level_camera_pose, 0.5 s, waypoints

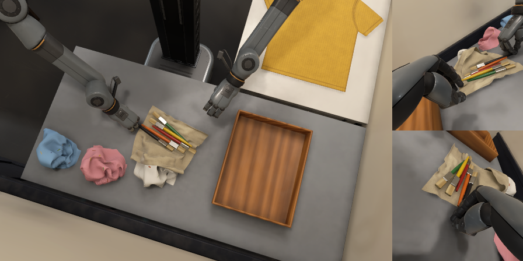R -261 1148 281, -7 100 6, 79 9 -61, 0, tips 16 43 122, 24 51 124, 6 50 124, -13 52 121. L 50 1037 307, -30 94 -13, 44 26 86, 10, tips 17 -34 124, 25 -60 124, 6 -60 125, -14 -61 121. Base. Camera 1165, 0 98 20, 100 0 0
R435787320493600506579509439000t500500500i500500500m500500500r500500500 L512759327470594487544526586010t500500500i500500500m500500500r500500500 B500500500

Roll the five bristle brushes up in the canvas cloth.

R438787318t503512495i499492497m500497498
